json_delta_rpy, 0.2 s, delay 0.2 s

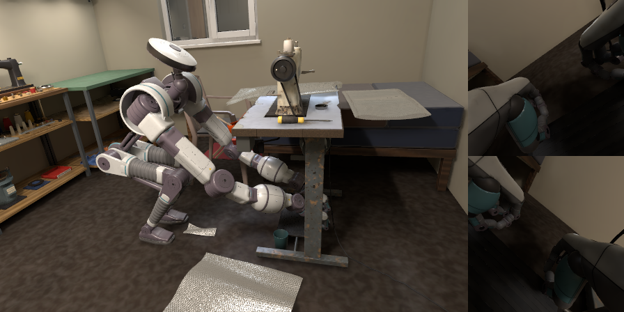R 949 61 55, 15 0 -99, 97 22 14, 0, tips 21 48 129, 29 66 135, 9 56 78. L 948 241 55, 14 1 -99, -99 -1 -14, 0, tips 21 -48 130, 29 -64 134, 9 -56 78. Base. Camera 953 -1390 1132, -28 88 -39, 96 27 -8

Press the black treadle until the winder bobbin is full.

{"right": {"rotation": {"roll": 0.2, "pitch": 0.0, "yaw": 0.0}, "thumb": {"thumb_x": 1.5, "thumb_y": 10.4, "thumb_z": -4.4}, "index": {"index_x": 1.7, "index_y": -10.0, "index_z": -5.8}, "middle": {"middle_x": 0.0, "middle_y": 0.2, "middle_z": -1.3}}, "left": {"position": {"x": -0.5, "y": 0.0, "z": 0.4}, "thumb": {"thumb_x": 2.1, "thumb_y": -10.6, "thumb_z": -4.9}, "index": {"index_x": 2.2, "index_y": 10.7, "index_z": -6.2}, "middle": {"middle_x": 0.0, "middle_y": 0.3, "middle_z": 1.2}}}
